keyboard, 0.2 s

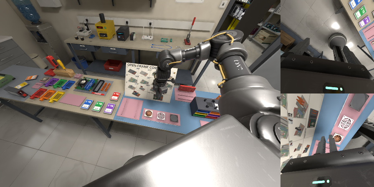R 131 543 437, 0 100 0, 39 0 -92, 13. L -550 261 157, 0 100 0, 92 0 39, 110. Base. Camera 699, 0 77 64, 100 0 0

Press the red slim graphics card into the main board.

-
